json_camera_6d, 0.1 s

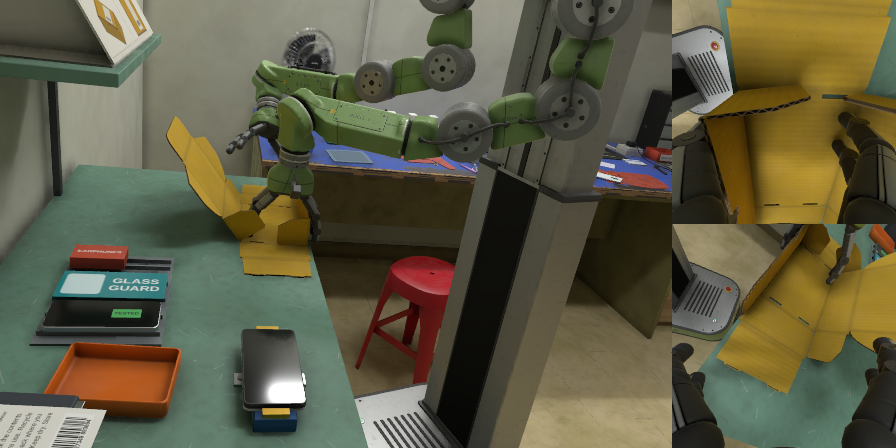R -172 -144 1425, 0 94 -34, -68 -25 -69, 126, tips 18 -98 129, 18 98 132, -18 98 131, -18 -98 132. L -111 13 1207, -18 89 42, -97 -10 -21, 120, tips 19 68 147, 18 -68 147, -18 -68 147, -18 68 147. Base. Camera 1336, 13 -92 -38
{"right": {"position": [-0.172, -0.144, 1.425], "rotation": [0.736, -0.231, -0.636, -0.676, -0.246, -0.694], "gripper": 0.126, "thumb": [0.018, -0.098, 0.129], "index": [0.018, 0.098, 0.132], "middle": [-0.018, 0.098, 0.131], "ring": [-0.018, -0.098, 0.132]}, "left": {"position": [-0.111, 0.013, 1.207], "rotation": [0.149, 0.451, -0.880, -0.972, -0.095, -0.213], "gripper": 0.120, "thumb": [0.019, 0.068, 0.147], "index": [0.018, -0.068, 0.147], "middle": [-0.018, -0.068, 0.147], "ring": [-0.018, 0.068, 0.147]}, "base": [0.000, 0.000, 0.000]}

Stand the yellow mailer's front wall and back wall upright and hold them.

{"right": {"position": [-0.175, -0.141, 1.429], "rotation": [0.589, -0.392, -0.707, -0.808, -0.246, -0.536], "gripper": 0.126, "thumb": [0.019, -0.099, 0.129], "index": [0.018, 0.099, 0.131], "middle": [-0.018, 0.099, 0.130], "ring": [-0.018, -0.099, 0.130]}, "left": {"position": [-0.110, 0.021, 1.211], "rotation": [0.145, 0.457, -0.877, -0.979, -0.062, -0.194], "gripper": 0.117, "thumb": [0.018, 0.066, 0.148], "index": [0.018, -0.067, 0.147], "middle": [-0.018, -0.068, 0.147], "ring": [-0.018, 0.068, 0.147]}, "base": [0.000, 0.000, 0.000]}
